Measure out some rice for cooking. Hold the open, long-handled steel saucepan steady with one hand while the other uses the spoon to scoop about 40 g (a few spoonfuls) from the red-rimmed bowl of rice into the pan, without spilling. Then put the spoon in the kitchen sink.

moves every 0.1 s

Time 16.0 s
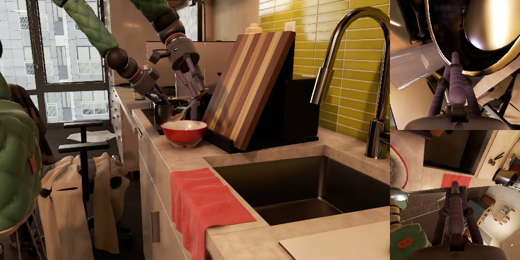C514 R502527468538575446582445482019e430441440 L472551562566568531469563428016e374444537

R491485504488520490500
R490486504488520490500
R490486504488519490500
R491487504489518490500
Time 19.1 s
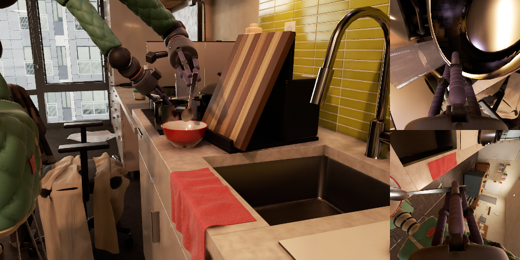C514 R497520471523552417558425469019e433455456 L473551562562569536474562426016e377443536

hold
hold
L499499500501497499500
L498499499501496499500
L496499498500494498500
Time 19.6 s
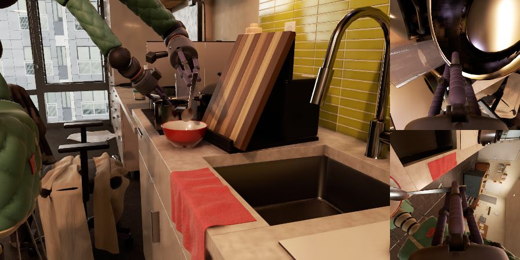C514 R497520471523552417558425469019e433455456 L473551562562569537476561425016e377443536

L494499497499493497500
L493499496498492497500
L493499496498492497500
L494499496498493498500
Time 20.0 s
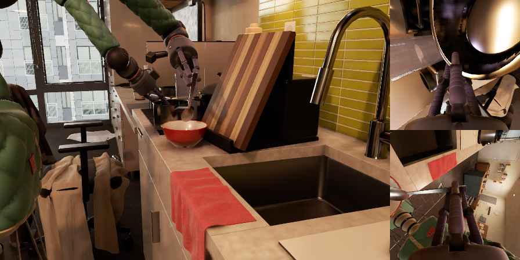C514 R497520471523551417558425469019e433455456 L471551561561569539484559421015e376443535

L496499496499495498500
L497499497
L498499498501498499500
hold
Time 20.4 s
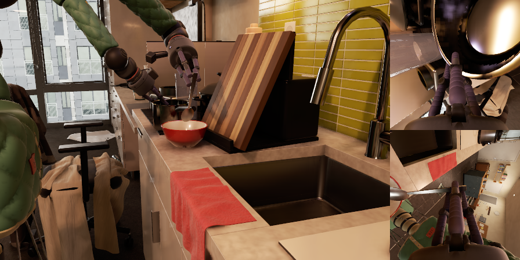C514 R497520471523551417558425469019e433455456 L470551560561569540487558420015e375443535

hold
hold
R500504499 L500499499
R500511499499500500500
R500523501497500499500
